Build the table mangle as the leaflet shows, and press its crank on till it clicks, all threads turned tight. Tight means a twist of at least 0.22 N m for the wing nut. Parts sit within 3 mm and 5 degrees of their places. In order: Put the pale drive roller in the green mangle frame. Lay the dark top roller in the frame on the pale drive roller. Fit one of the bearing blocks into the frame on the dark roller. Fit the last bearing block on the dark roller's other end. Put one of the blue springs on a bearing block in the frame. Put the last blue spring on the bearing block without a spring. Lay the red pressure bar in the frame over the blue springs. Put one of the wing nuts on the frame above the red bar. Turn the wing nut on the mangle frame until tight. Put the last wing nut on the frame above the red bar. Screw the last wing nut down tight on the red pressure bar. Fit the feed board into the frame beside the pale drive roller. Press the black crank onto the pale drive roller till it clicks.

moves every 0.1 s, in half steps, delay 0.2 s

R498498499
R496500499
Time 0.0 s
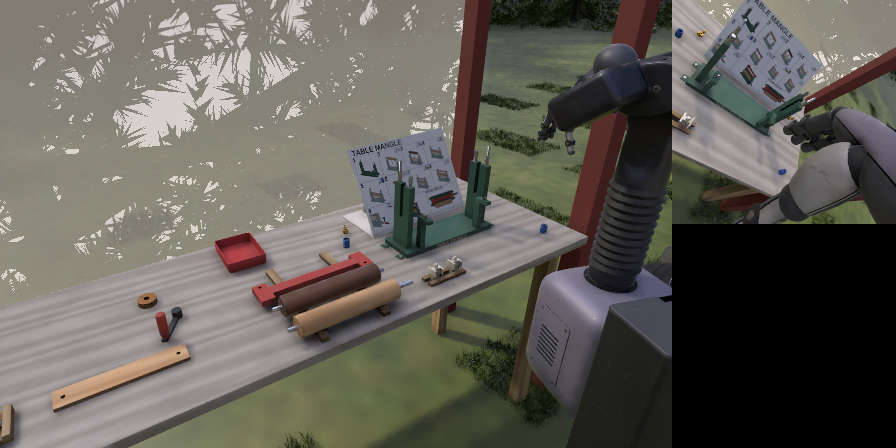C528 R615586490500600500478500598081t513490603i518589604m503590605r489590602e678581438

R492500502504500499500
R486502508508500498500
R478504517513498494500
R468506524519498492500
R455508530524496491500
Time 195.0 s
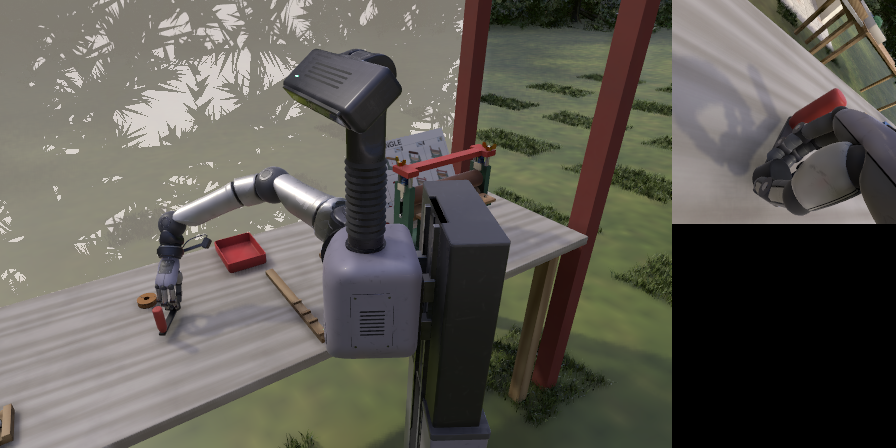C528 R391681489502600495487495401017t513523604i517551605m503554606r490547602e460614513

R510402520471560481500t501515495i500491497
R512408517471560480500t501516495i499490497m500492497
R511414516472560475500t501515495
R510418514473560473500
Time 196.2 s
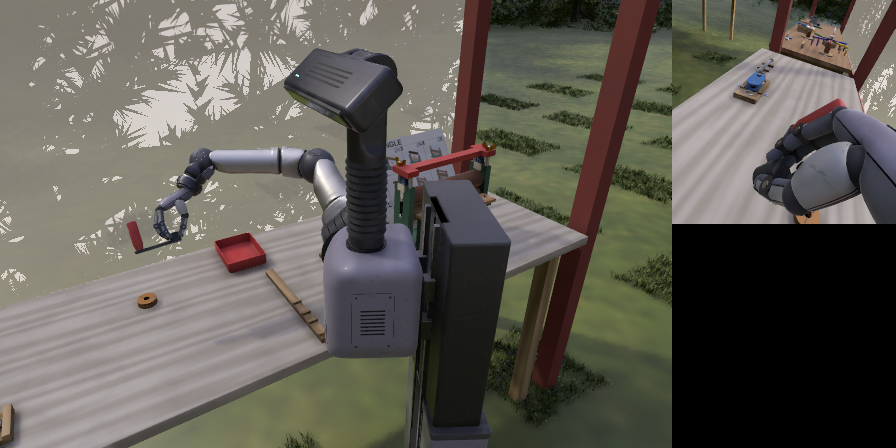C528 R397636495517581443406495465015t514525604i518550606m503555606r490547602e484609524

R517408495484536461500t498514496
R515422493489526470500
R509450495493516483500
hold
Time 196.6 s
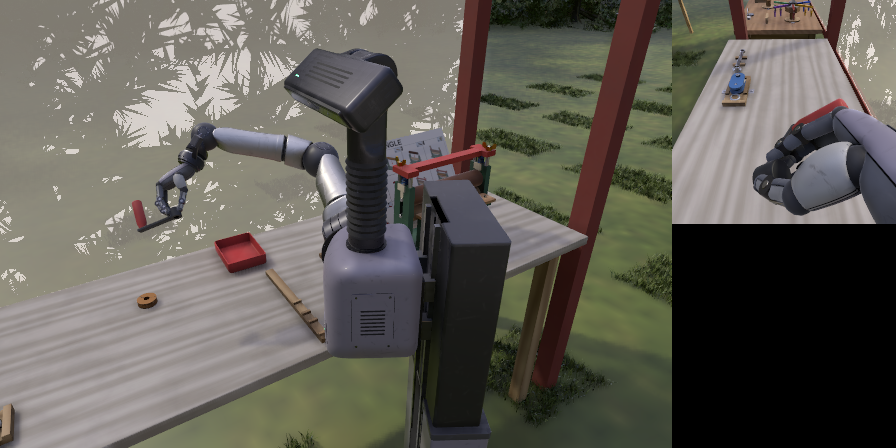C528 R400618494520568429402519491015t514525604i518550605m503554606r490547602e486603524

R501492498499502498500
hold
hold
hold
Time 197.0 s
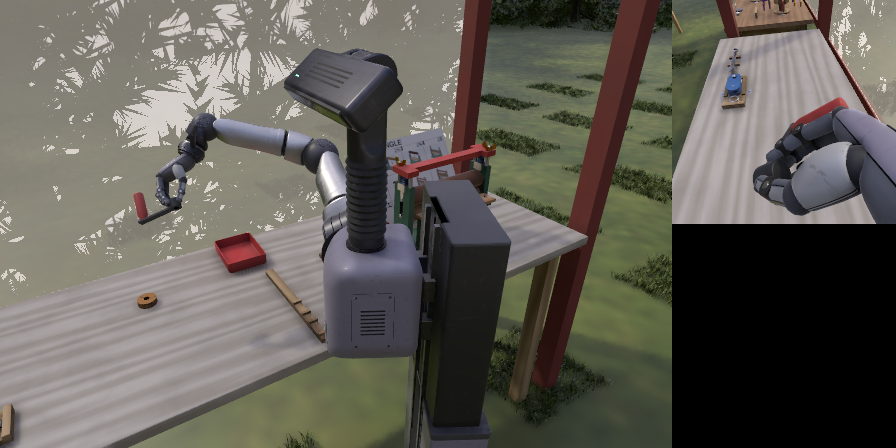C528 R401615494520566428403522494015t513525604i518550605m503554606r490547602e487602523

hold
hold
R501500496
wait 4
B498497494
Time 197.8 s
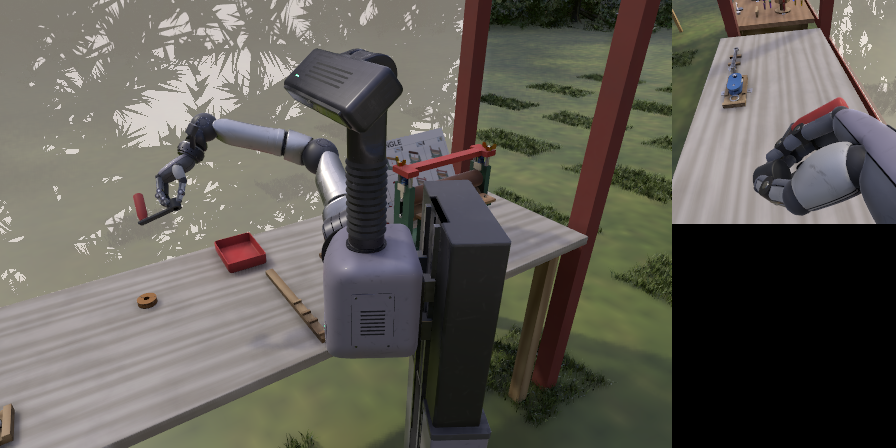C528 R401615493520566428403522493015t513525604i518550605m503554606r490547602e486602524

B495493483
Rt498514496m501490496 B491487469
B488482457
B485478446
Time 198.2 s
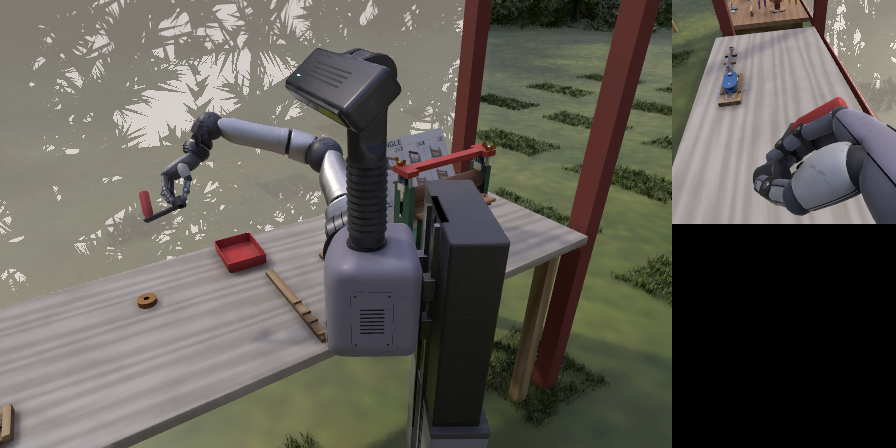C528 R404615499518566427403523497015t513525604i518550605m503555606r490547602e490602526

B482475438
B480472431
B479470426
B478470424
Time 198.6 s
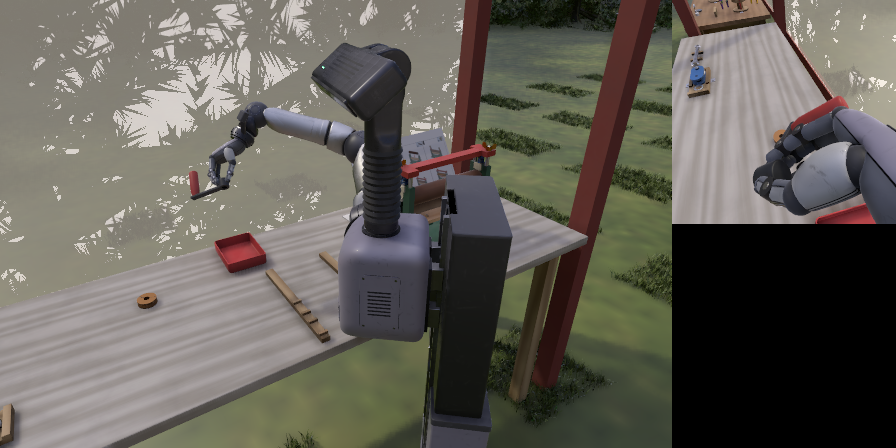C528 R426615528505566425403523513015t513524604i518550605m503554606r490547602e513602538

R501496498 B477470424
B478471426
B480472431
B482475438
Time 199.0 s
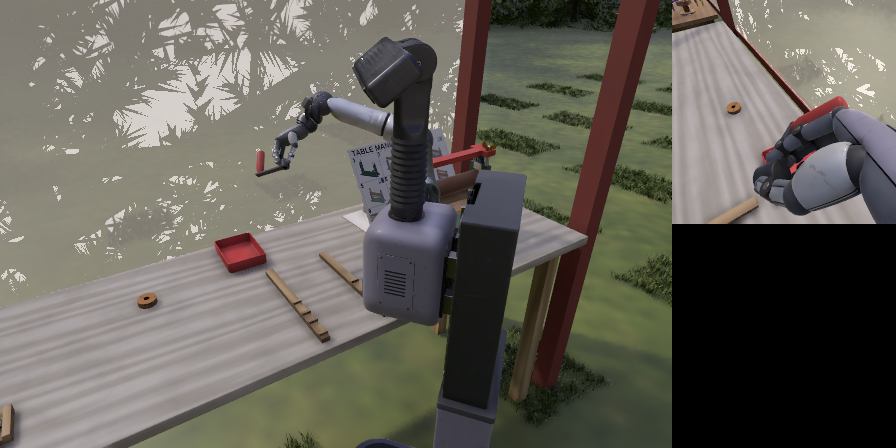C528 R464615559488566426409522535015t513524604i518550605m503554606r490547602e550602550

B485479447
B488483457
B492487468
B495492481
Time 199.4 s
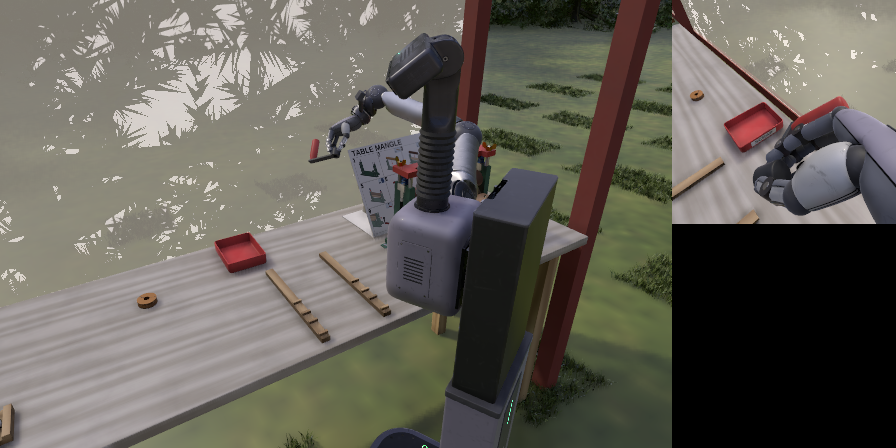C528 R498615577475566429416522550015t513524604i518550605m503554606r490547602e582602552

B498497492
B502496491
B505490480
B507482467
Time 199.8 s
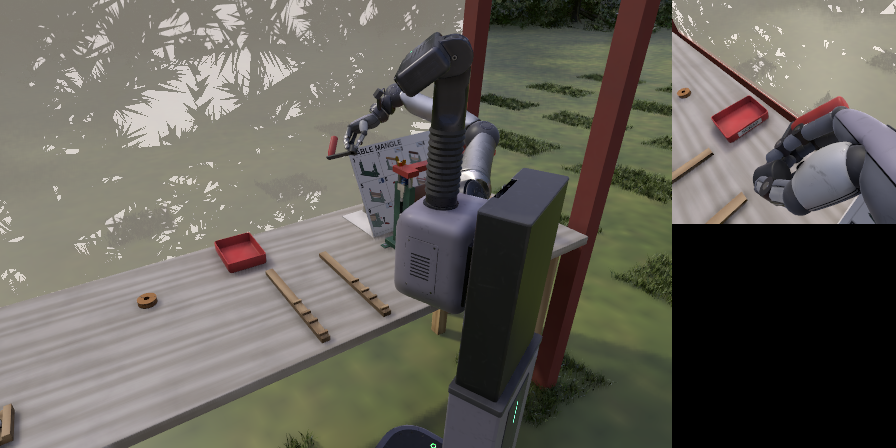C528 R508615581471567431420522555015t513524604i518550605m503554606r490547602e594602552

R506502507 B509476455
B511471445
B512467436
Ri499492497m502490495 B512463430
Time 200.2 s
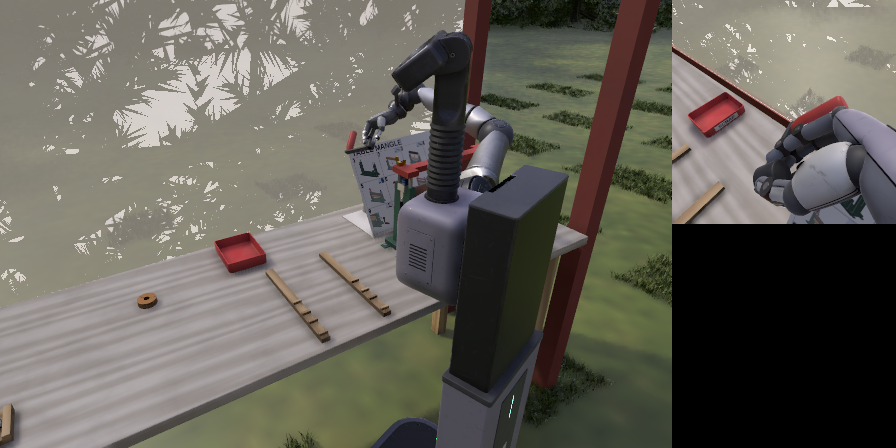C528 R525615594464566434426522563015t513524604i518550605m503554606r490547602e605602555

B513461426
B514460424
B514461424
Ri500494498r500497499 B513462427
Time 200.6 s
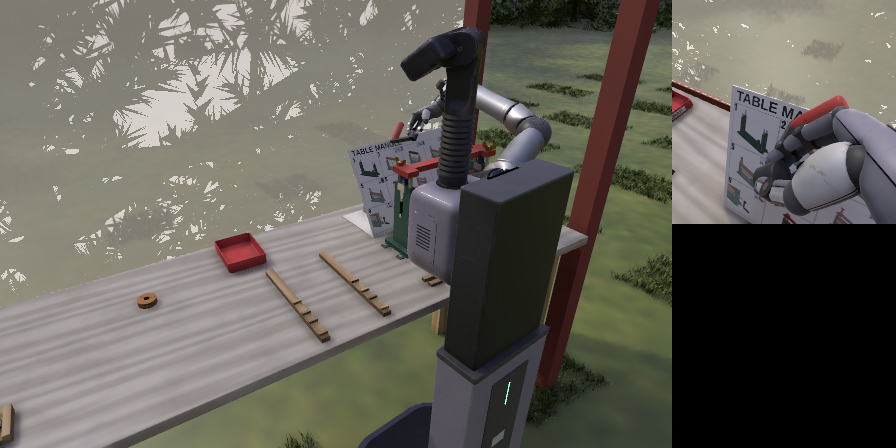C528 R563615614451566443441522577015t512524604i517549605m504554606r490547602e631602559

Rt498513496i500497499r501495498 B512465432
B511469439
B509474448
B508479459
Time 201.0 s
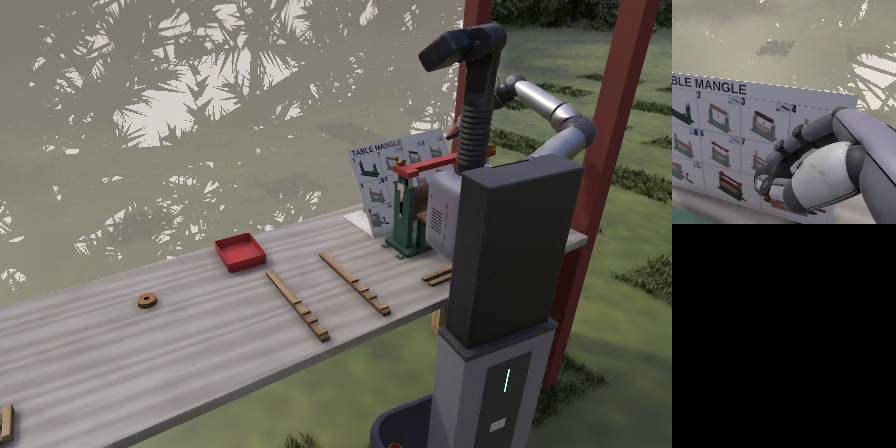C528 R604615625440566455459522588013t514525604i517547604m505554605r489546602e660602556

B506485471
B503492484
hold
hold
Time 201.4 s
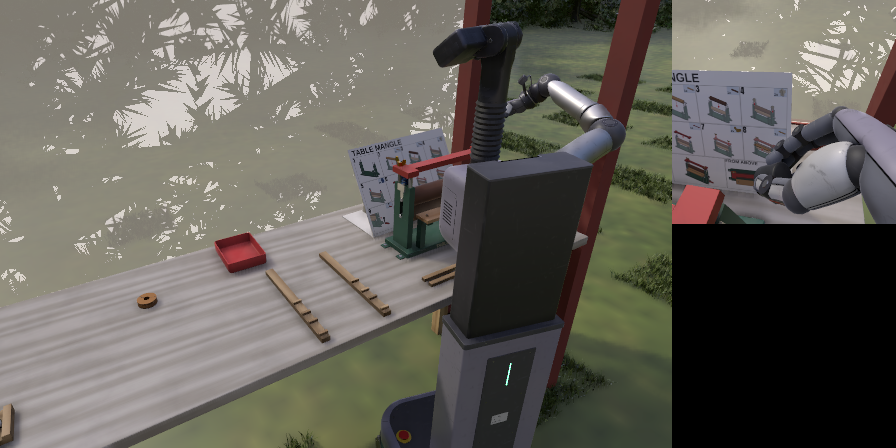C528 R626615627435566462469522592012t514525604i517547604m505553605r490546602e676602551

hold
hold
hold
R503520497492506500500
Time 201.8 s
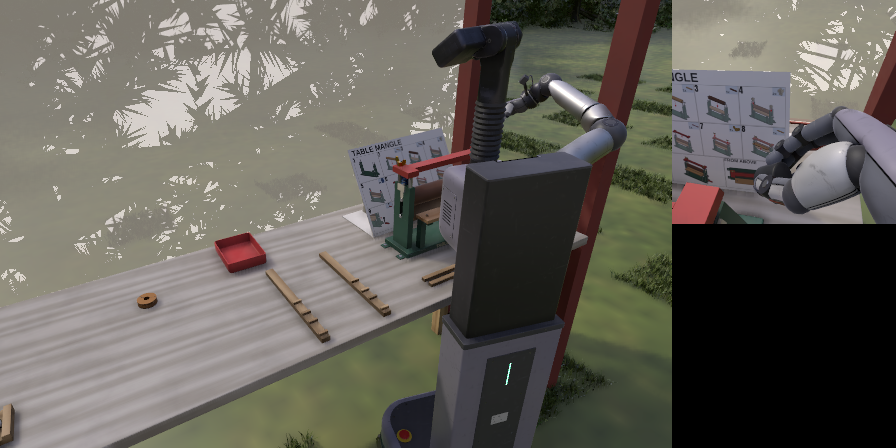C528 R626615626435566462469522592012t514525604i517547604m505553605r490546602e677602551

R507542494482514501500t496513496r500497499
R512568490465522502500
R516580491453528504500
R516584489442532503500
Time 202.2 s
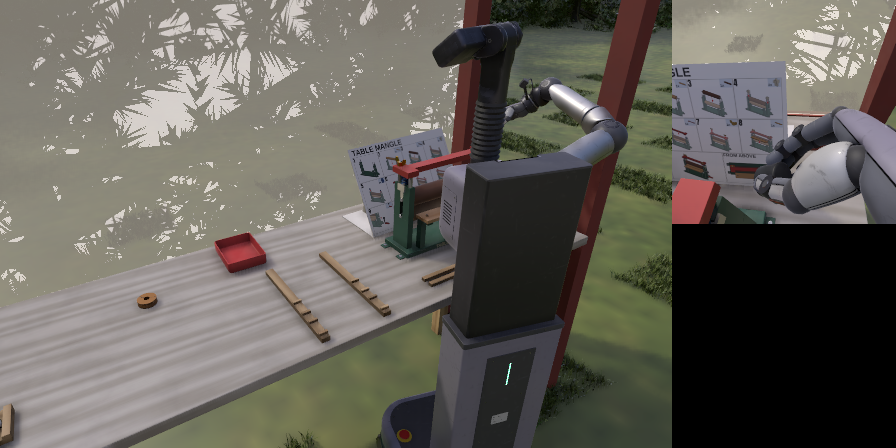C528 R627620626433563461474529592012t514525604i517547604m505553605r489546602e678603550

R514582490437532500500
R514578490437530498500
R512576490435528499500
R509574489435524499500
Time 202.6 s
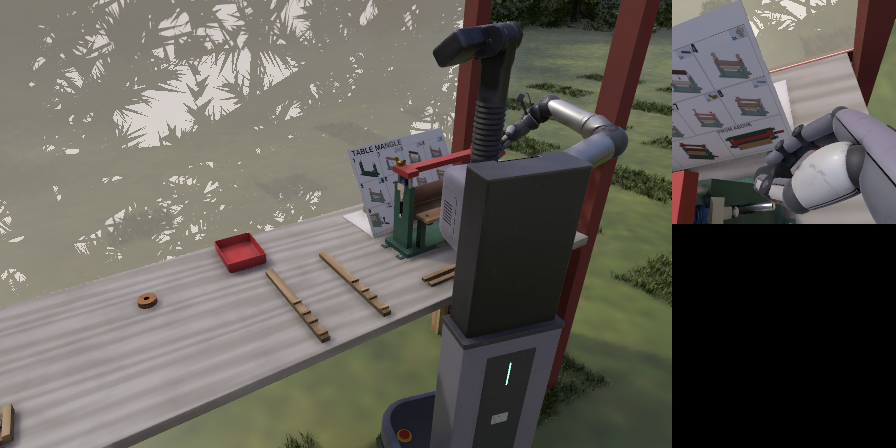C528 R630634624424547455489559580012t514525604i517547604m505553605r489546602e679606550

R509574487433522499500
R506576486432518497500
R506580486432514497500
R503584482436510496500
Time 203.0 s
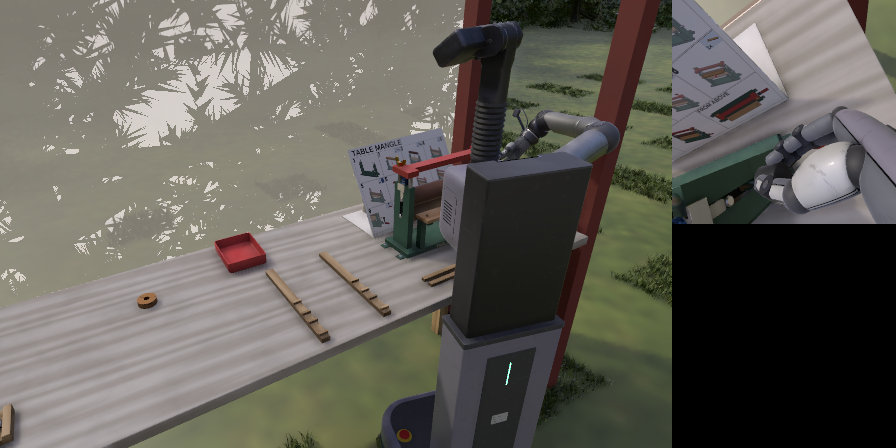C528 R632647622417528451499586551012t513525604i517547604m505553605r489546602e675605555

R498582480441508497500
R489568476455506497500
R480548477470504497500
R482526482485502498500
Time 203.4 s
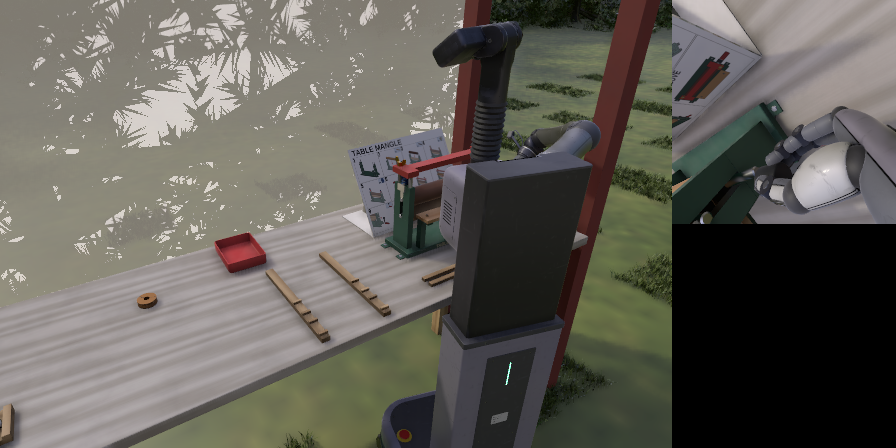C528 R632661619414510449503599514012t513525604i517547604m505553605r489546602e668607565

Rt496513495i500498499m499491496r501496498
hold
hold
hold
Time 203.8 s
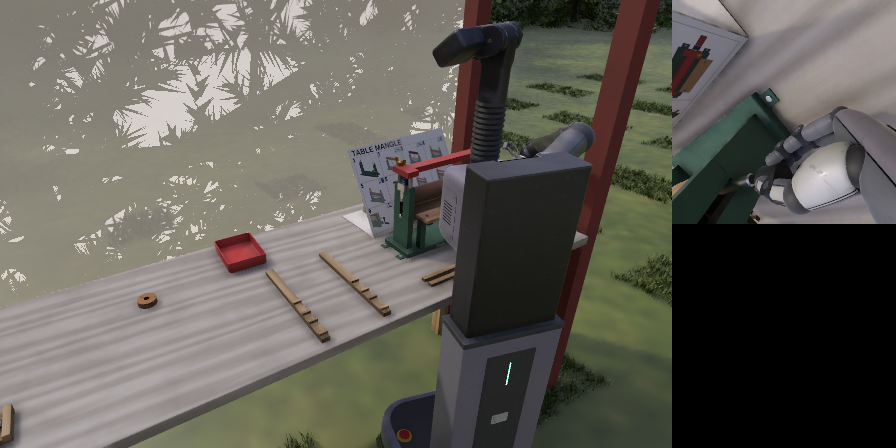C528 R630666617414505449504600504012t512525604i517547604m504554605r489547602e666609568

Rt497513496i500499500r502494497
hold
R499496498
Rr501495498
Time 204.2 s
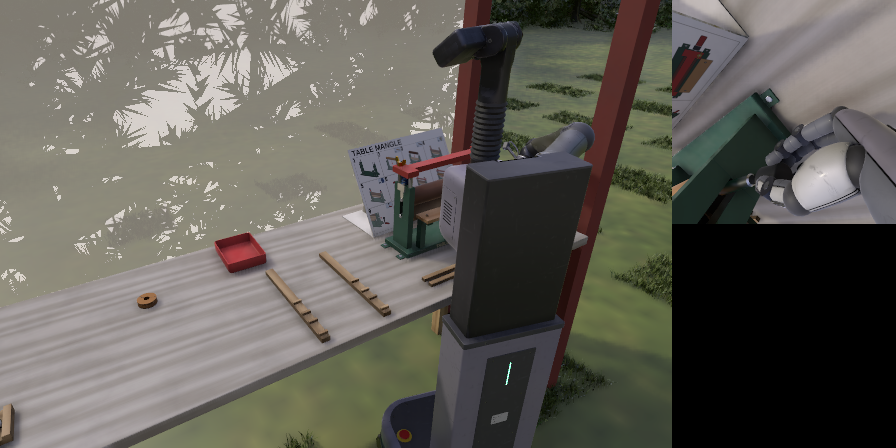C528 R630666617414506449504600504013t512525604i517547604m503553605r489547602e666609568

hold
hold
R497498497503498503500
R493498498511496507500e510508491
R489498497520494511500
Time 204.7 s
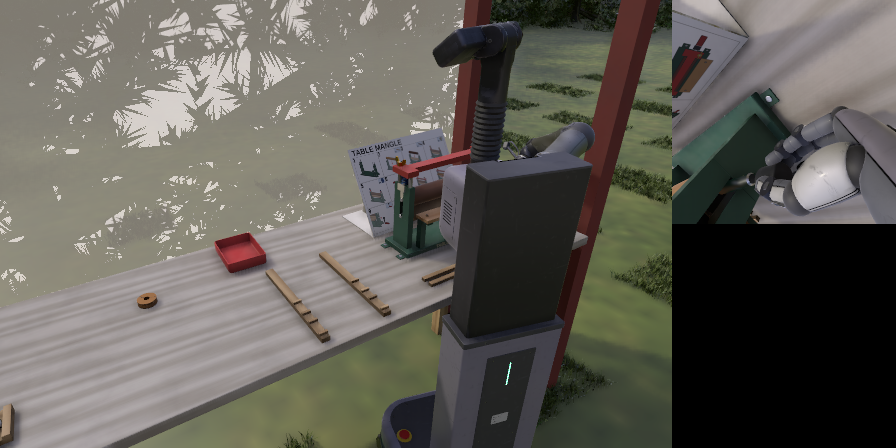C528 R630666617414506449504600504013t512525604i517547604m503553605r490547602e666609568

R487498498525494513500
R487498498527494515500
R485498498525494515500
R487498498520496511500
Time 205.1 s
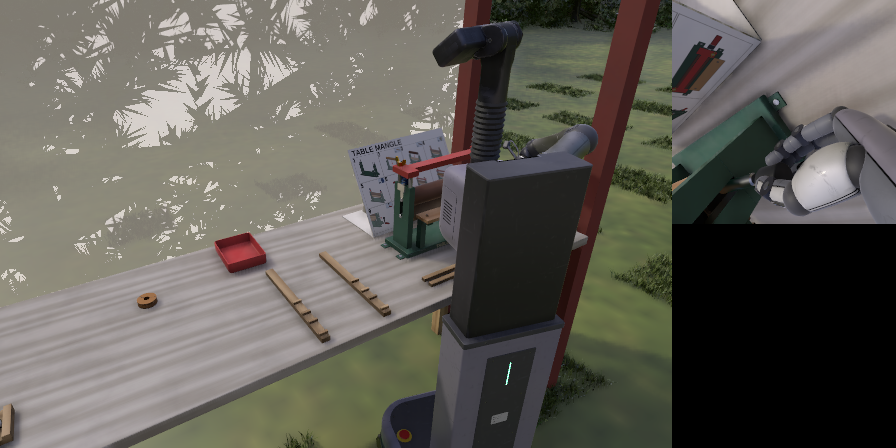C528 R629666616415506448498599514013t512525604i517547604m503553605r490547602e668610566

R489498497512498507500
R490498495
R492498494502500501500
R492498494
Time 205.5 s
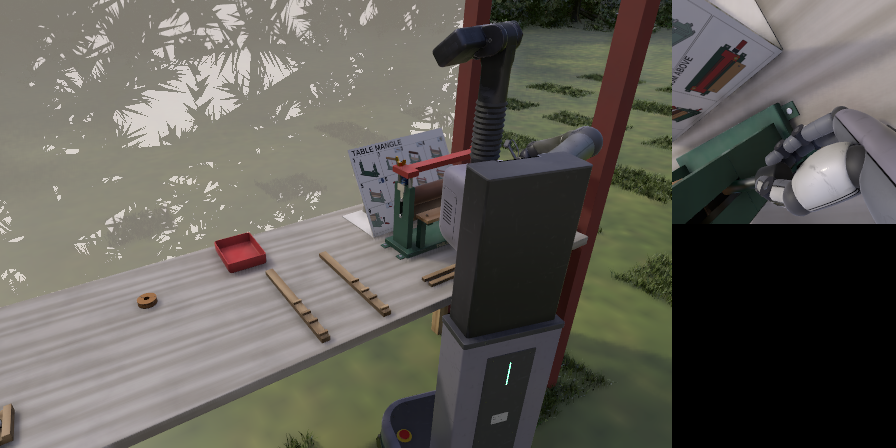C528 R627666616416506446490596526013t512525604i517547604m503553605r490547602e670611564

R492498494
R492498494
R492498494
R492498494
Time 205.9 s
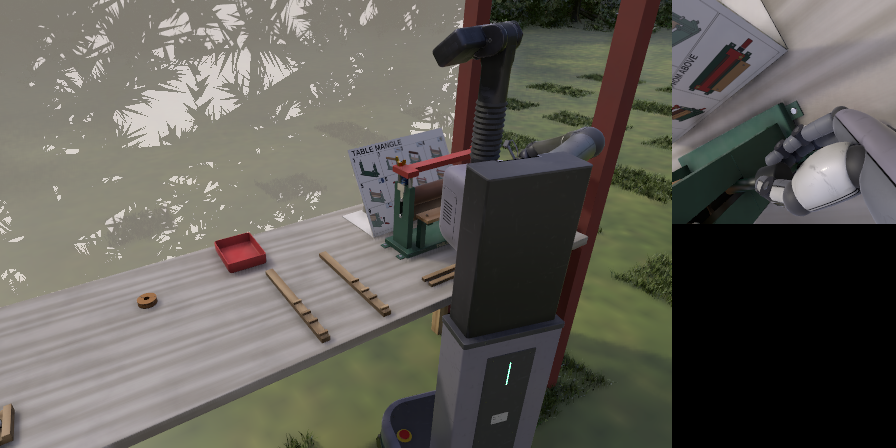C528 R625666615416506446489596527013t512525604i517547604m503553605r490547602e671611563

R489498493
R487498491
R487498491
R487498491
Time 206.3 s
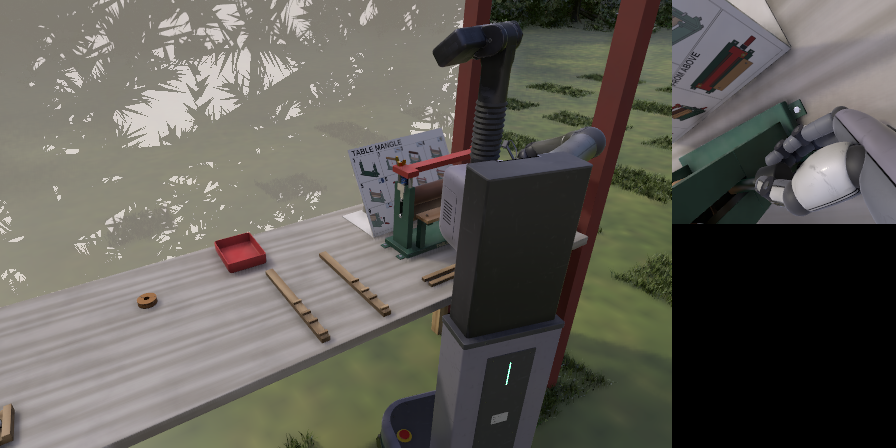C528 R624666615416506446489596527013t513525604i517547604m503553605r490547602e671611562

R487498491
R487498491
R487498491
R487498491
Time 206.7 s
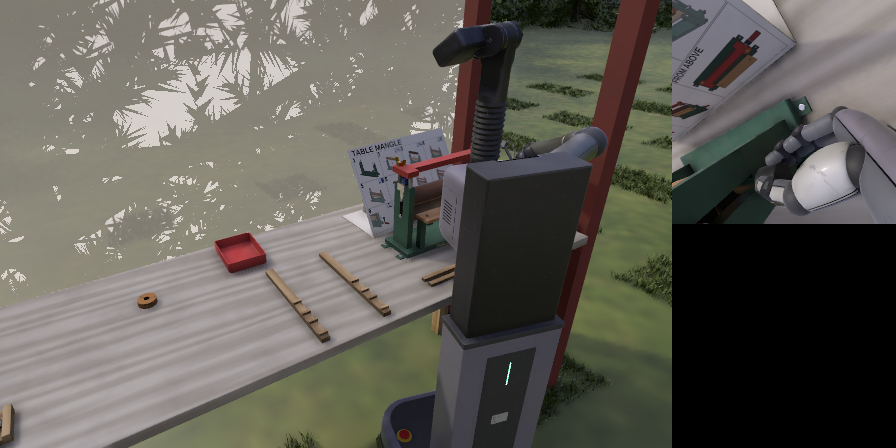C528 R622666613416506446489596527013t513525604i517547604m503553605r490547602e672611561

hold
hold
R497498497
hold
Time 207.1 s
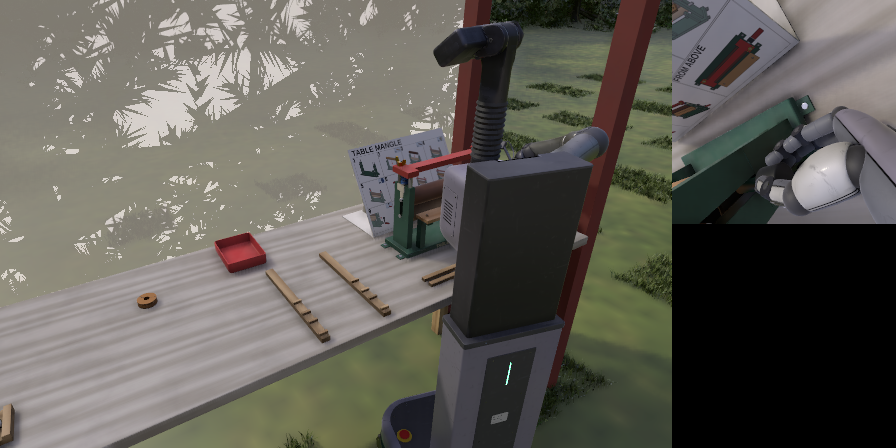C528 R621666613416506446489596527012t513525604i517547604m503553605r490547602e672611561

hold
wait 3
R500498500
R502498501
R502498501
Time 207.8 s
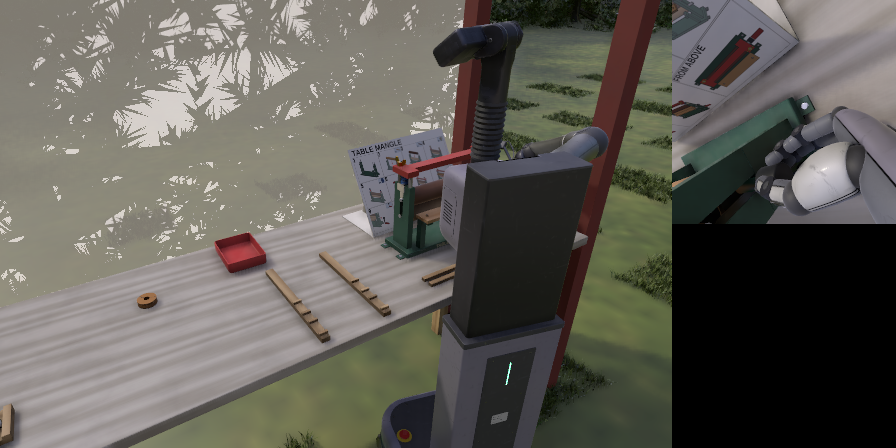C528 R621666613416506446489596527012t513525604i517547604m503553605r490547602e672611561

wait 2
Rt498510497i501500500m500493498r501496498
Rt499504499i501500500m500498499r500499499
Rt500499500i500501500m500501500r500501500
Rt500498500i499502500m500502500r500502500
Rt499497500i499504500m500503500r500503500
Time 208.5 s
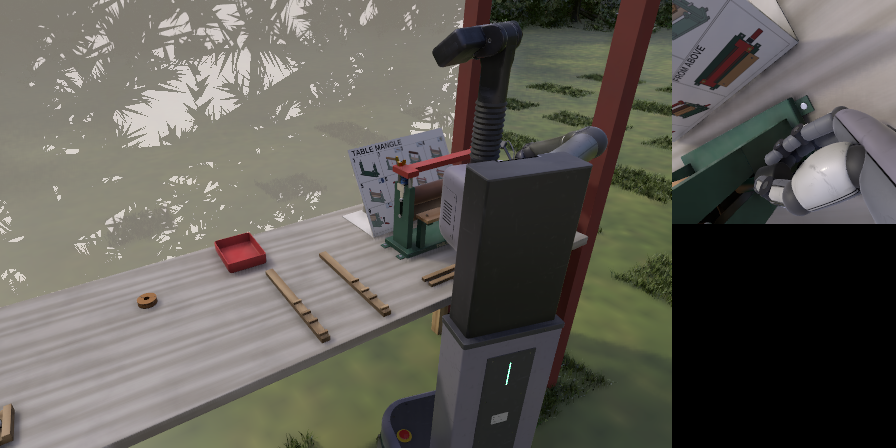C528 R621666613416506446489596527014t513524604i518547605m503554605r489547602e672611562

Rt499496500i500505500m500504499r500504500
Rt499487500i500516501m500511500r499518500
Rt500487500i500517501m500511500r501515500
Rt500492500r501512500
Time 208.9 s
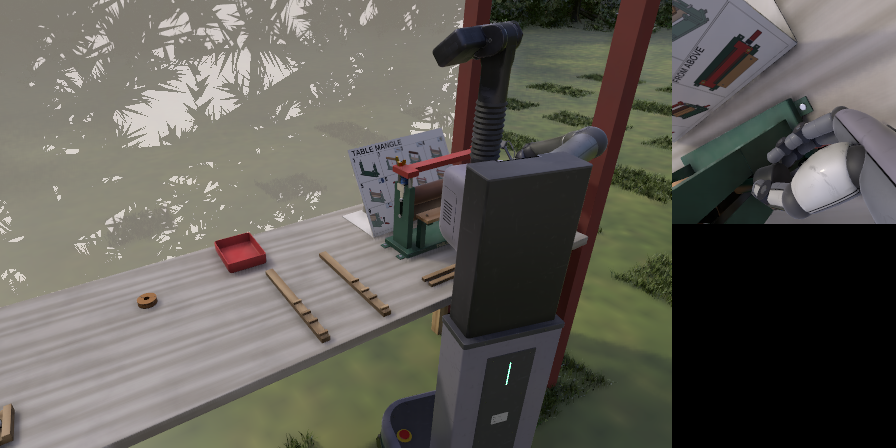C528 R622666614416506446489596527022t513520604i517552605m503558605r489552602e672611562

Ri500506500r501506500
Rr500504500
Rm500501500
R502498499
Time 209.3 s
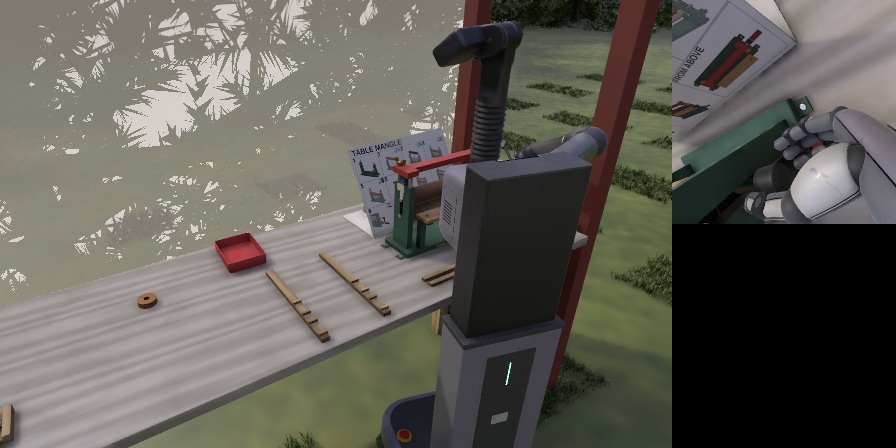C528 R622666614416506446489596527045t513510604i517568606m503568605r490568602e672611562

R515498508
R530496516502500499500
R535488521503500497500
R534474517506500492500
R531446512513500479500
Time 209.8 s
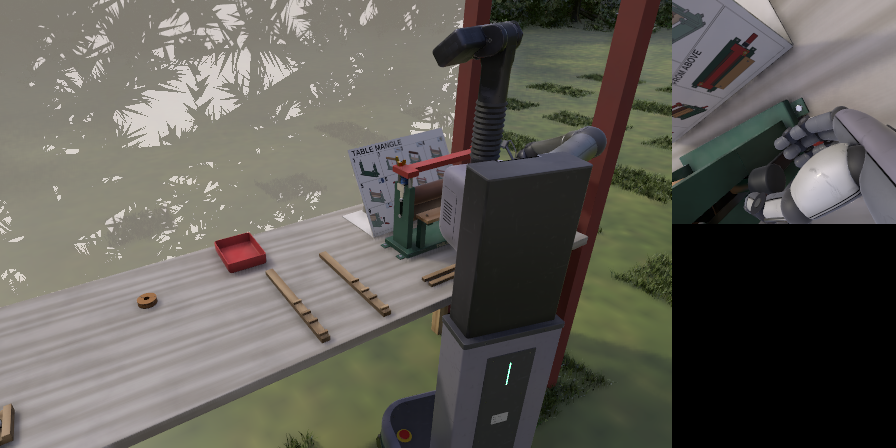C528 R624666615416506446490596528046t513510604i517568606m503569605r490569602e671611562

R529422506519500467500
R528402504525500457500
R526396503526500455500
R524406503524500461500e511464467
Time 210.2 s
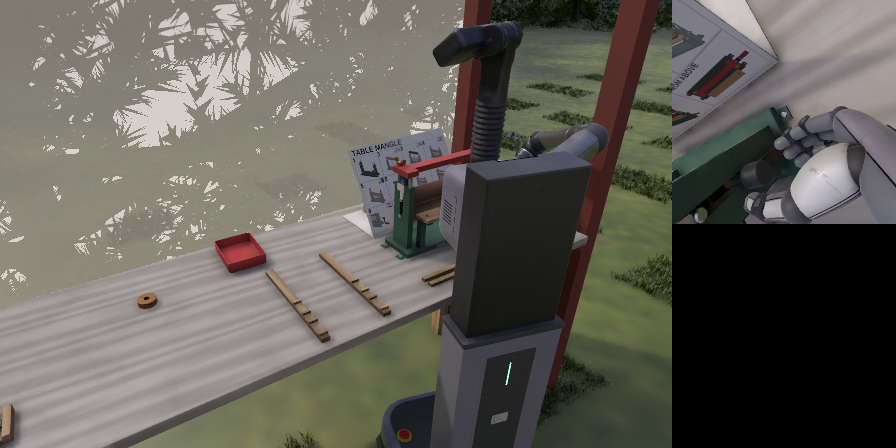C528 R630659618417518447499594534046t513510604i517568606m503569605r490569602e672607560

R520424502517500472500e506474477
R513454502510500484500
R504478501
hold
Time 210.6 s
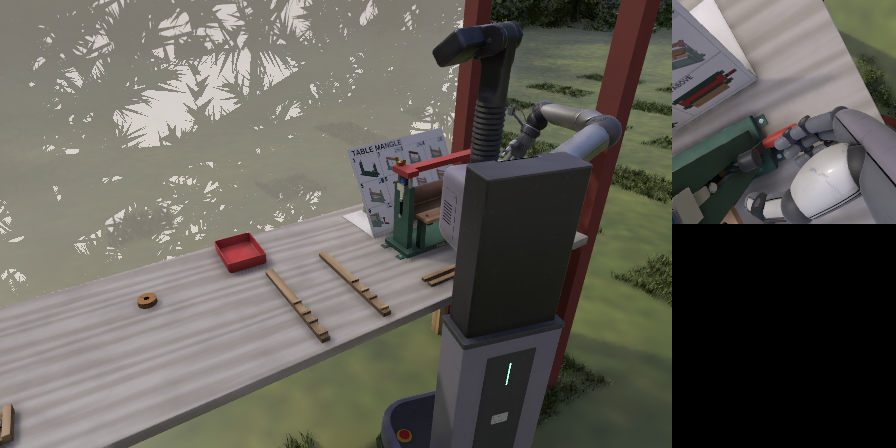C528 R635643619425545452521586547046t513510604i517568606m503569605r490569602e675600553

hold
hold
R498498499
hold
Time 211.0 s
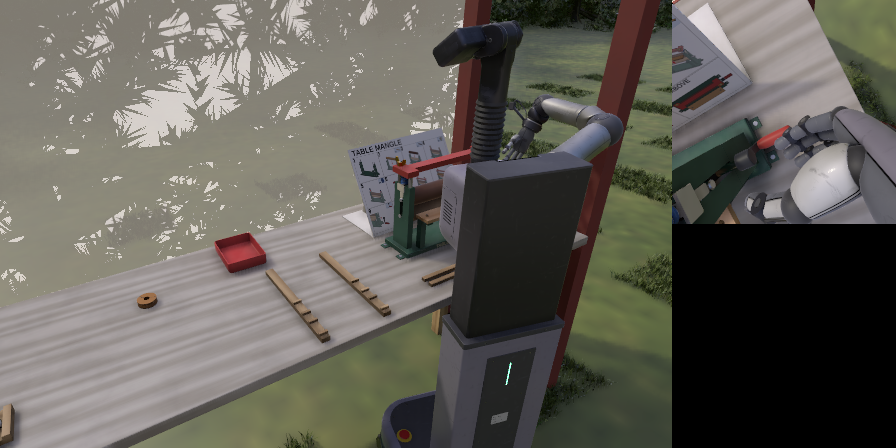C528 R636641619426548452524584548046t513510604i517568606m503569605r490569602e675599553

hold
hold
hold
hold
